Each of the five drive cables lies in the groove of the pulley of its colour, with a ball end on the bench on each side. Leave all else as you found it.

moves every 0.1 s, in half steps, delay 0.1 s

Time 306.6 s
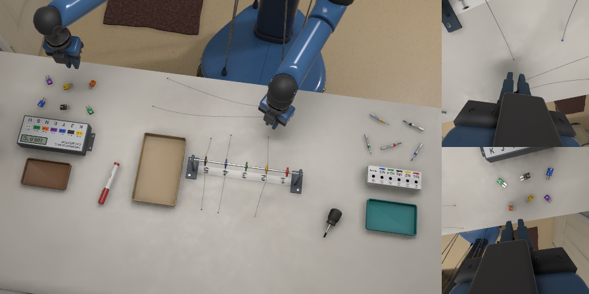C572 R393839426500600500401500514012e453775479 L544864389499600495424502565013e585792460

L511504535503584496500
L510506531504576498500
L509504525504560499500
L506502517502542500500
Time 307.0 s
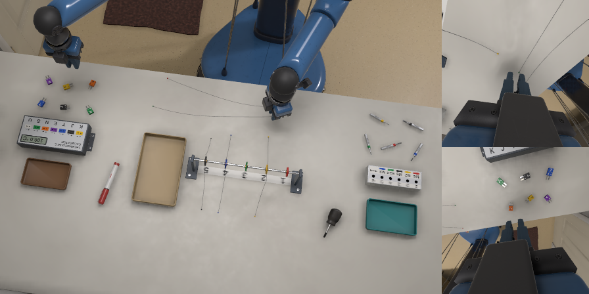C572 R393839426500600500401500514012e453775479 L546865397500600499478501597013e587795465

L503500510502524500500
L501500504
hold
hold
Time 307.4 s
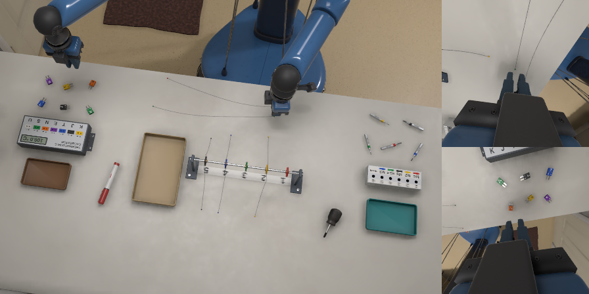C572 R393839426500600500401500514012e453775479 L547865399500600500499500600013e588795466

L500514500
L502530500
L502538502
L500538500
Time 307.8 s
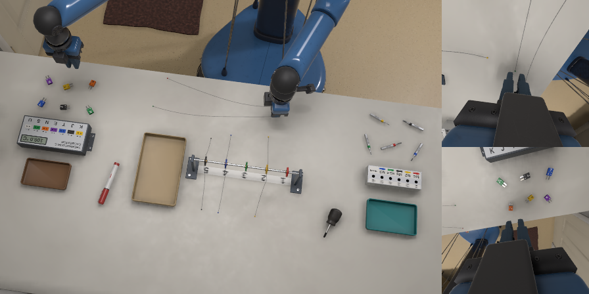C572 R393839426500600500401500514012e453775479 L547869399500600501498499600013e588795466

L500530500
L500520500
L500512500
hold
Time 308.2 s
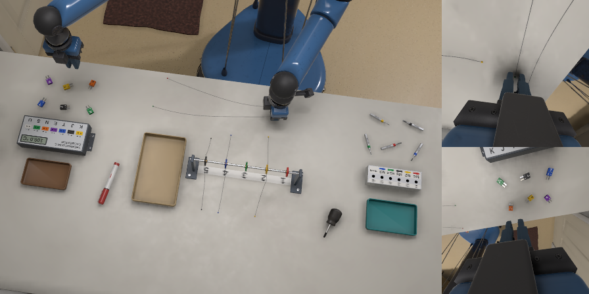C572 R393839426500600500401500514012e453775479 L547876399500600501498499600013e587795464

L500502502
L500500502500500500497
hold
hold
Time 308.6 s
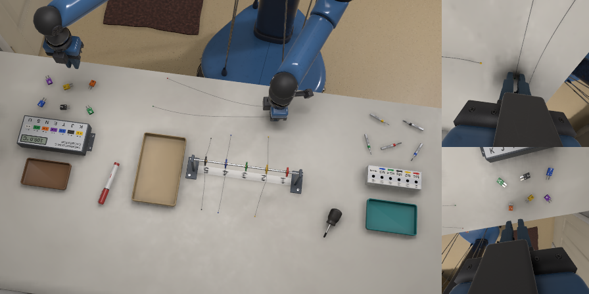C572 R393839426500600500401500514012e453775479 L547876399500600500498500600013e587794464

hold
L500500500500500500497
hold
L500500500500500500497
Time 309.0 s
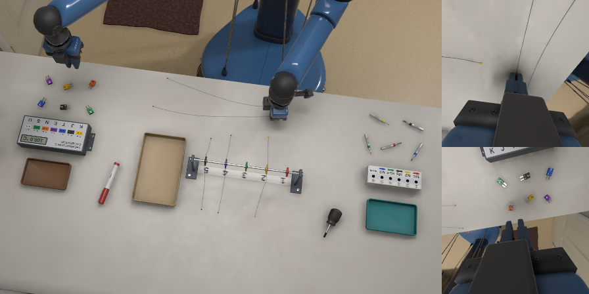C572 R393839426500600500401500514012e453775479 L547876399500600500498500600003e587794464

hold
hold
L500490500498500500500
L496476501496500501500
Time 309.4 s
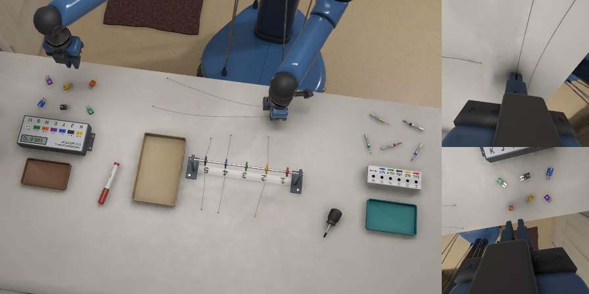C572 R393839426500600500401500514012e453775479 L547876399500600501498499600002e587794464

L486456504494498501507
L472436504494496501500
L454418506494494501500
L437406508492490501500
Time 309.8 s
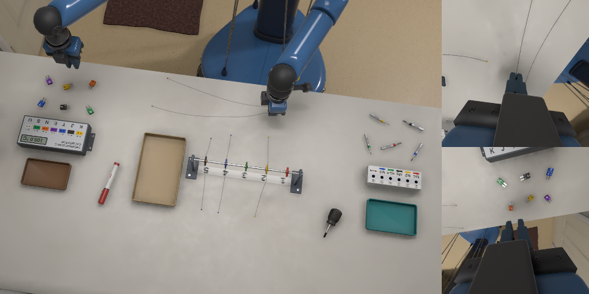C572 R393839426500600500401500514012e453775479 L543867400499600496497504600002e587796468

L419400510492486501500
L407398514492482503500
L401398515490480503500
L399398515491478505500
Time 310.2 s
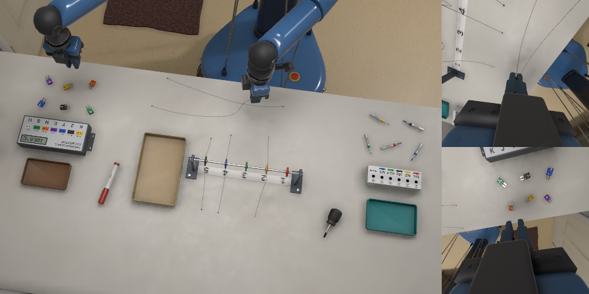C572 R393839426500600500401500514012e453775479 L526845402498599489486510599003e581794467

L399398515489476505500
L399398517489474507500
L399398517489472507500
L399398515487470510500
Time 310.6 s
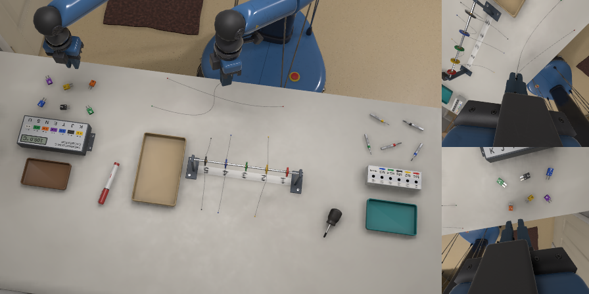C572 R393839426500600500401500514012e453775479 L504822405497598481468517593003e566787464

L397398515487470510500
L397396517487470512500
L399396515488470514500
L407398512486470516500
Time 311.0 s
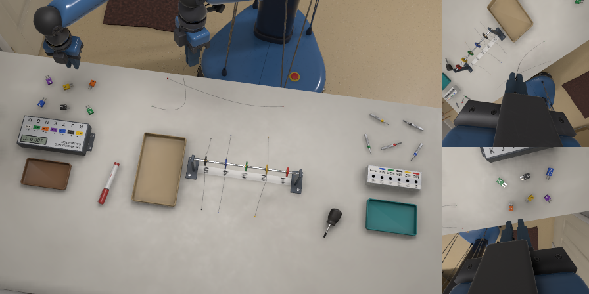C572 R393839426500600500401500514012e453775479 L481799409496595470445523581003e548774462

L426396501486470518500
L450396488486470518500
L480398470484470518500
L505400457482472520500
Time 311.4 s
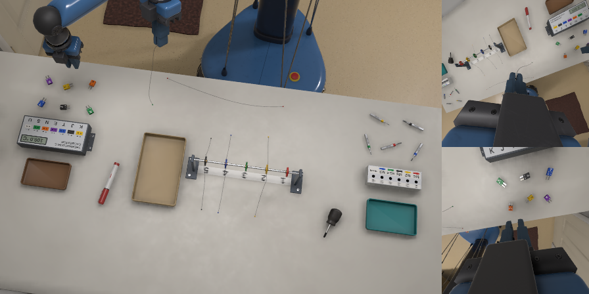C572 R393839426500600500401500514012e453775479 L464776409493591459425522563003e534758462

L523406447485474522500
L537420439486476520500
L542440436488478520500
L542460436492478519500
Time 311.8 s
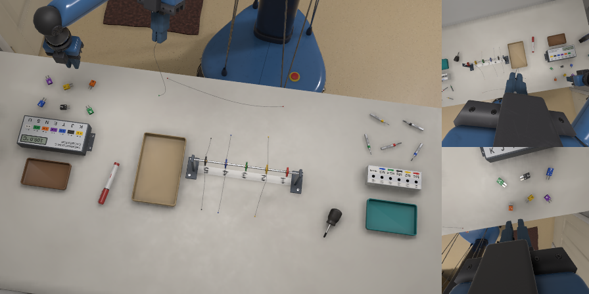C572 R393839426500600500401500514012e453775479 L468756398488584447411515544003e533753458

L542480436498480516500
L542494436500482516500
L544500436502484514500
L544500436504488512500
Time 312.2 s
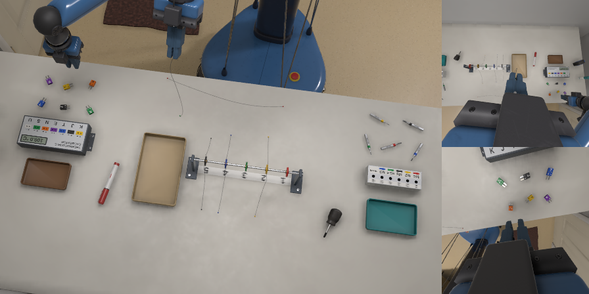C572 R393839426500600500401500514012e453775479 L477750383486581443404503529003e537754450

L544498436505490511500
L544498436505492509500
L546498434507494505500
L546500436508498503500
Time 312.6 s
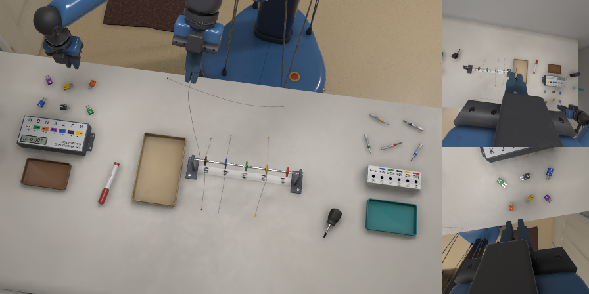C572 R393839426500600500401500514012e453775479 L487750369484582444402495520003e543753441

L548500435508500503500
L548498433508500501500
L548498435508500501500
L548498435508502501500
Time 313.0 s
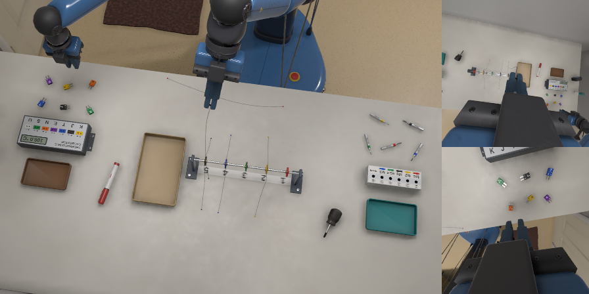C572 R393839426500600500401500514012e453775479 L497750354483585450402492519003e550748431

L548500435508502499500
L548498435510500499500
L546498436508500499500
L545498440508500499500
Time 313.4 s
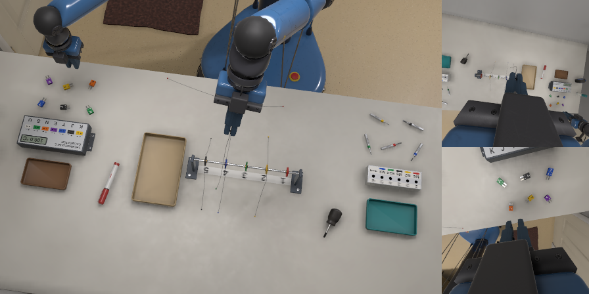C572 R393839426500600500401500514012e453775479 L508750339483588456402491519003e556739422

L538498449506500499500
L531498460506500499500
L521498473
L512498486502500500500
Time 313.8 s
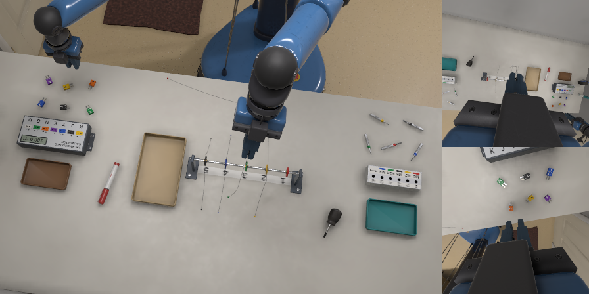C572 R393839426500600500401500514012e453775479 L517751327484591462402490518003e562727415

L505498495502500500500
hold
L500500500
hold
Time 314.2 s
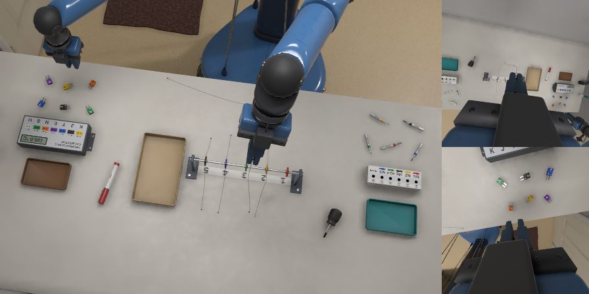C572 R393839426500600500401500514012e453775479 L518750325484591463402490518003e563723414

hold
hold
hold
hold
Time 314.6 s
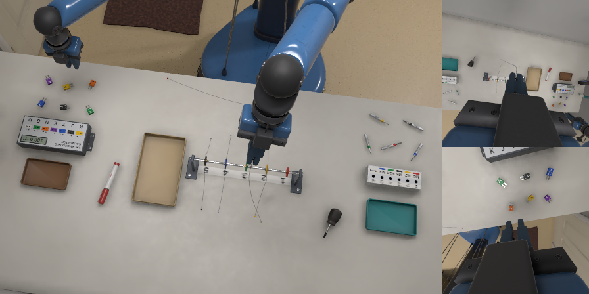C572 R393839426500600500401500514012e453775479 L518750325484592463402490518003e563723414

hold
hold
hold
hold
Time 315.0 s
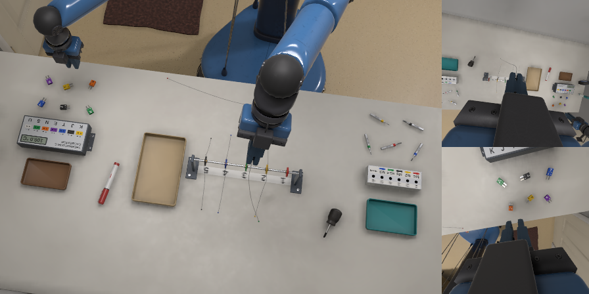C572 R393839426500600500401500514012e453775479 L518750325484591463402490518003e563723414

hold
hold
hold
hold
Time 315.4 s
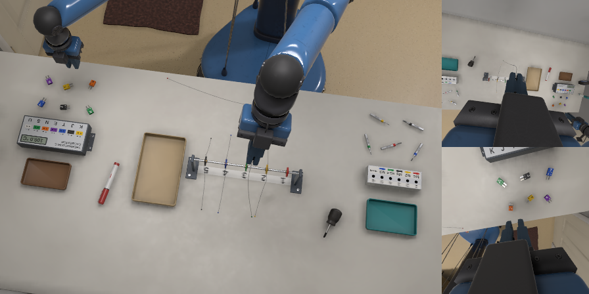C572 R393839426500600500401500514012e453775479 L518750325484592463402490518003e563723414

hold
hold
hold
hold
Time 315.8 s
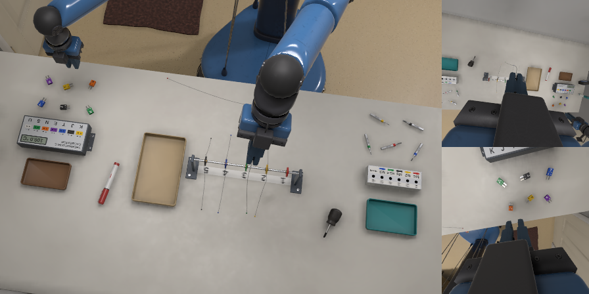C572 R393839426500600500401500514012e453775479 L518750325484592463402490518003e563723414

hold
hold
hold
hold
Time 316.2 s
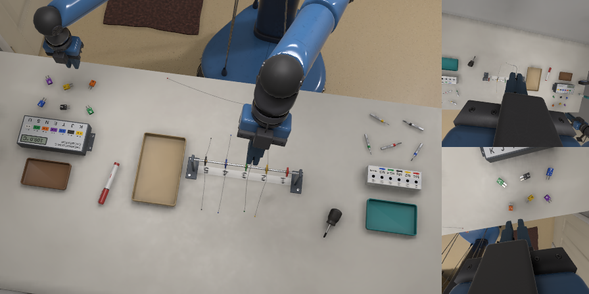C572 R393839426500600500401500514012e453775479 L518750325484592463402490518003e563723414

hold
hold
hold
hold
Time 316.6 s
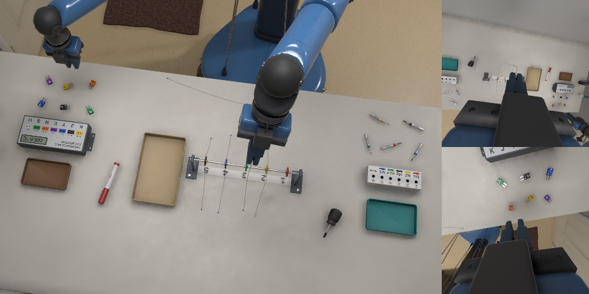C572 R393839426500600500401500514012e453775479 L518750325484592463402490518003e563723414

hold
hold
hold
hold
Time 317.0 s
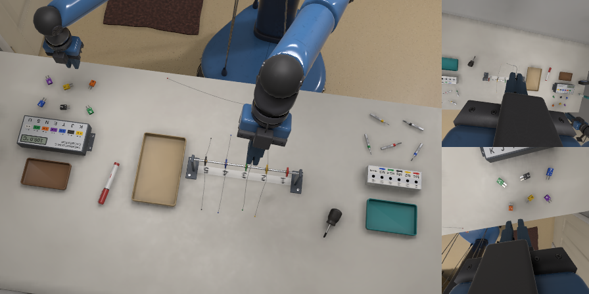C572 R393839426500600500401500514012e453775479 L518750325484592463402490518003e563723414

hold
hold
hold
hold
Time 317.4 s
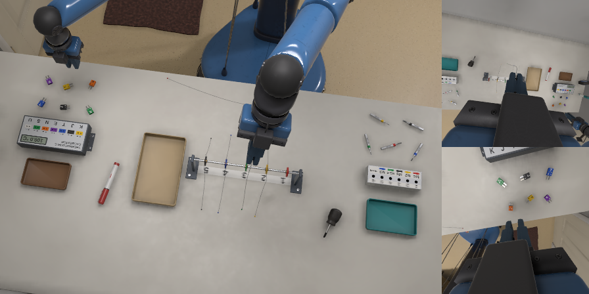C572 R393839426500600500401500514012e453775479 L518750325484592463402490518003e563723414

hold
hold
hold
hold
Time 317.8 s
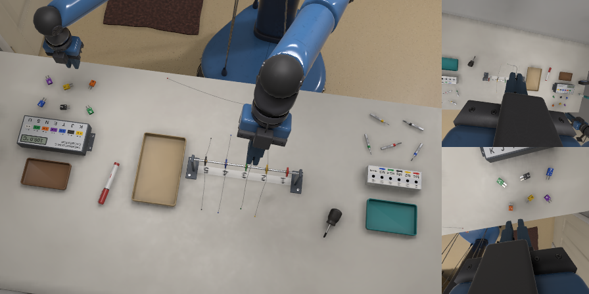C572 R393839426500600500401500514012e453775479 L518750325484592463402490518003e563723414

hold
hold
hold
hold
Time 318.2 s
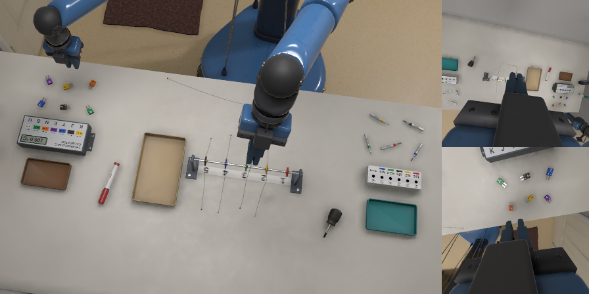C572 R393839426500600500401500514012e453775479 L518750325484592463402490518003e563723414

hold
L500522500
L502546500
L502562500502500500500
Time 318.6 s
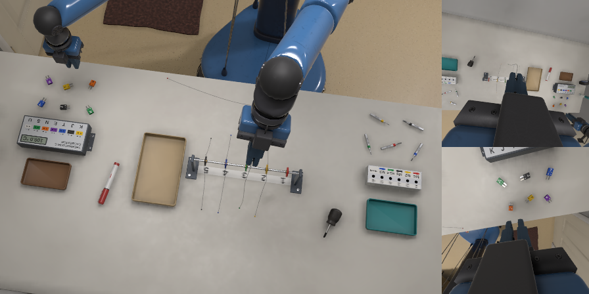C572 R393839426500600500401500514012e453775479 L518754325484592463402490518003e563724414

L502570500
L500580502502500500500
L500584502502500500500
L501572504504500499500
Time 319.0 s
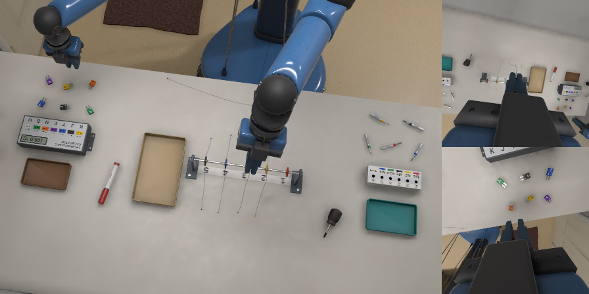C572 R393839426500600500401500514012e453775479 L518770325484592465402490518003e564732415

L501556508504500499500
L502540514504500499500
L503532520506500499500
L506526528506500499500
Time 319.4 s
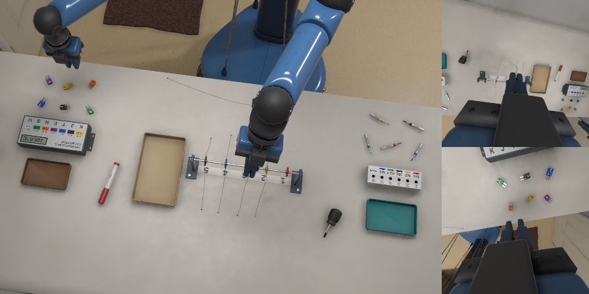C572 R393839426500600500401500514012e453775479 L519782327485593468402490518003e564737416

L507528535506500499500
L506526546506500499500
L507524554506500499500
L509522553506500499500
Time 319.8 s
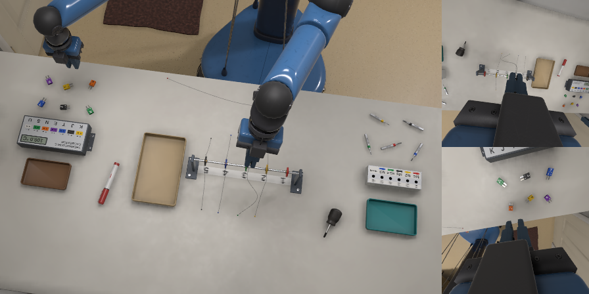C572 R393839426500600500401500514012e453775479 L520788336485595472402490517003e565748420

L509518551
L506514548504500499500
L506514544504500499500
L505512540504500499500
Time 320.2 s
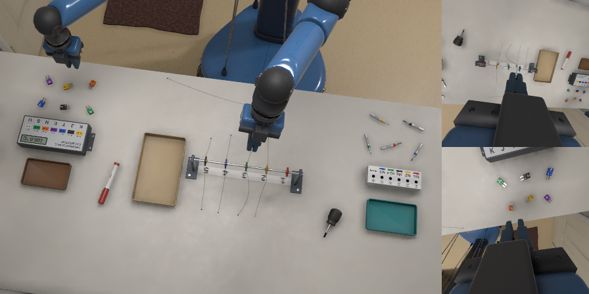C572 R393839426500600500401500514012e453775479 L522792347485596475402490517003e567760427

L505510536
L503504522
hold
hold
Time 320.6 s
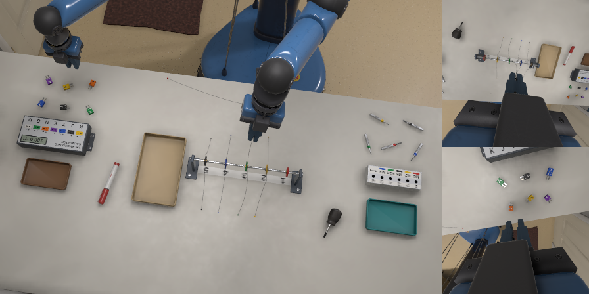C572 R393839426500600500401500514012e453775479 L522794353486596476402490517003e568766432

L500500500
hold
hold
hold
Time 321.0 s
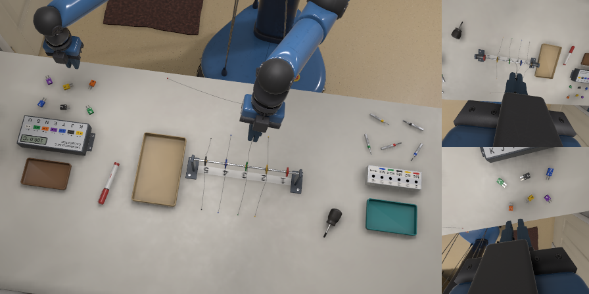C572 R393839426500600500401500514012e453775479 L522794353486596476402490517003e568766432

hold
hold
hold
hold
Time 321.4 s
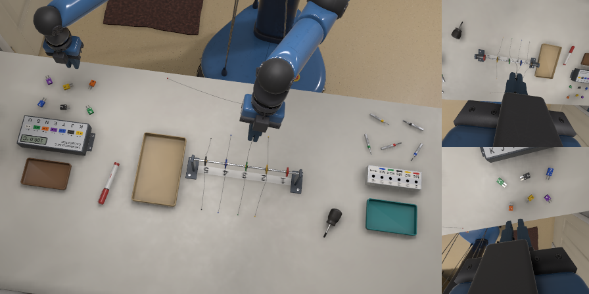C572 R393839426500600500401500514012e453775479 L522794353486596476402490517003e568766432

L501502506
L501504510
L500506512
L500506512
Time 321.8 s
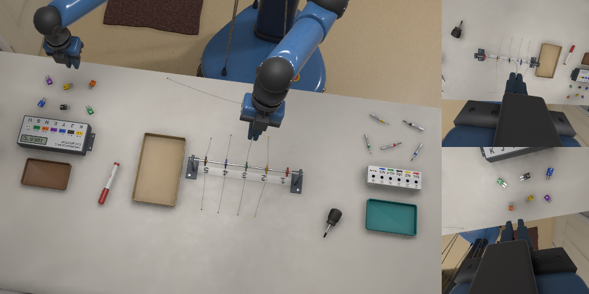C572 R393839426500600500401500514012e453775479 L522795354486596476402490517003e569767432

L501504508
hold
hold
hold
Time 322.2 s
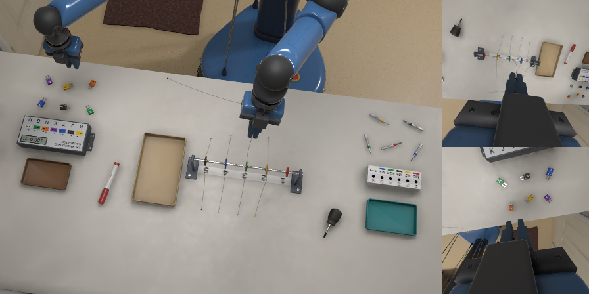C572 R393839426500600500401500514012e453775479 L522796356486596476402490517003e569769433

L502498500
hold
L502500502
hold
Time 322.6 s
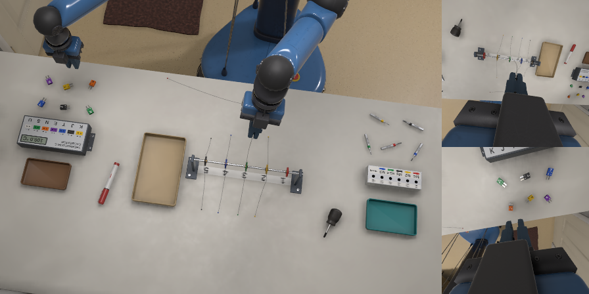C572 R393839426500600500401500514012e453775479 L523795355486596476402490517003e569769433

hold
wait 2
L502500502
L502500504
L503502506
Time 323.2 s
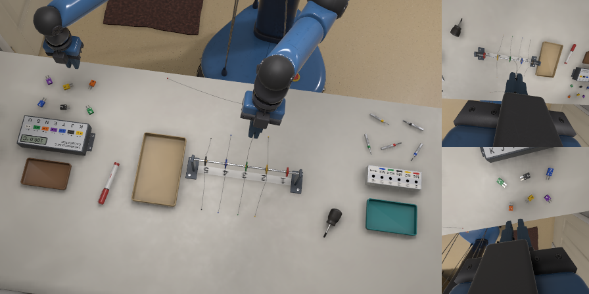C572 R393839426500600500401500514012e453775479 L523796356486596476402490517003e569769434

L501504510
L502508514
L502510518
L503510522498500500500
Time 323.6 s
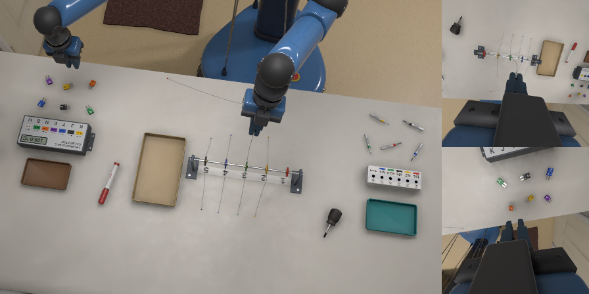C572 R393839426500600500401500514012e453775479 L523797358486596476402490517003e570771435

L505514526
L505516526498500500500
L504512518498500500500
hold
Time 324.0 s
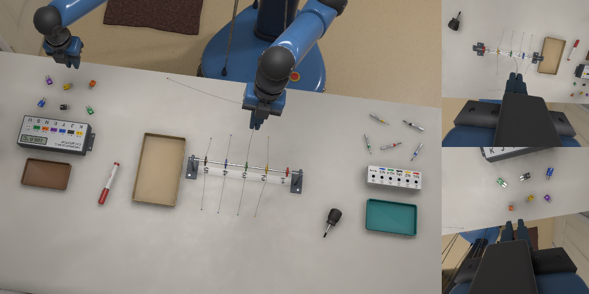C572 R393839426500600500401500514012e453775479 L524800363485596474402490517003e571776440

hold
hold
hold
L500498500
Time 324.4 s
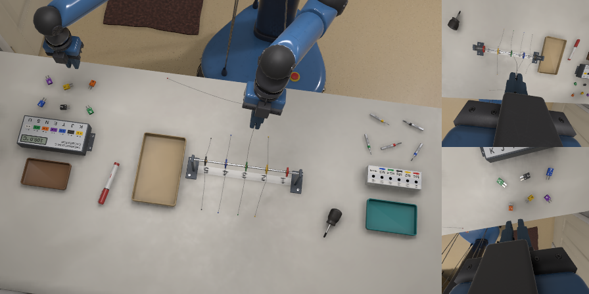C572 R393839426500600500401500514012e453775479 L524801364485596474402490517003e572777441

L501504510498500500500
L505516526
L507530535496500501500
L507536539
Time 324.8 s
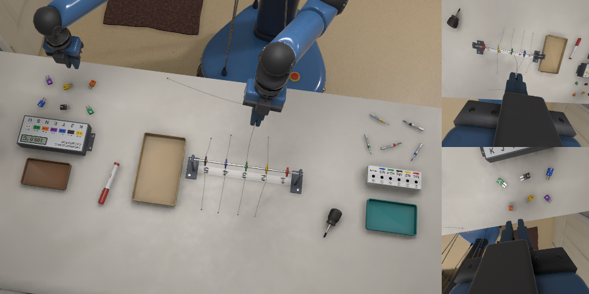C572 R393839426500600500401500514012e453775479 L525803367485595473402490517003e573779443

L510542543498500500500
L510548545498500500500
L508556547
L507564552
